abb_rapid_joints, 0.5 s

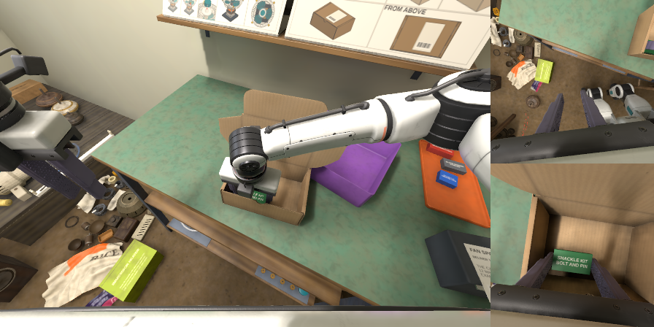R joints 88 13 -107 103 72 -78 112, 418 -21 20, 20 -7 -98, -31 -95 0, 84. L joints 84 73 -66 129 101 -105 57, 330 302 199, 0 0 -100, 0 -100 0, 39. Torso joints 353. Base. Head 0 52. Camera 145 0 515, 62 0 -78, 0 -100 0
T_ROB_R: MoveAbsJ [87.9,12.9,-106.9,103.3,72.3,-78.0,112.4], vmax, fine, tool0;
T_ROB_R: g_MoveTo 83.9;
T_ROB_L: MoveAbsJ [84.2,73.4,-65.8,129.4,100.7,-105.3,57.3], vmax, fine, tool0;
T_ROB_L: g_MoveTo 39.5;
Set_torso [352.6];
Set_base [0.0,0.0,0.0];
Set_head [-0.1,51.7];

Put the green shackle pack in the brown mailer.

T_ROB_R: MoveAbsJ [87.9,13.2,-107.0,103.6,72.2,-77.9,112.4], vmax, fine, tool0;
T_ROB_R: g_MoveTo 98.9;
